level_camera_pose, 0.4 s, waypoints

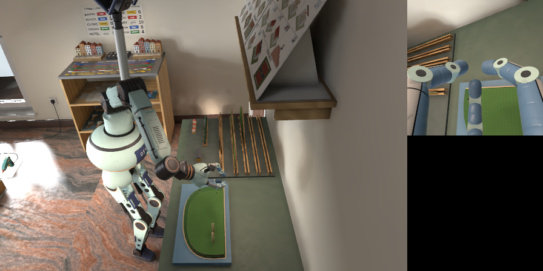R 23 881 943, 79 54 30, -31 76 -56, 21, tips 0 -19 145, 16 9 145, -16 9 145. Base. Camera 1909, -3 57 82, 100 6 0
R506720486579554530469576444021t500500500i500500500m500500500 B500500500

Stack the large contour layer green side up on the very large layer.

R515717518565561546496562422024t500498502i502501502m498501502
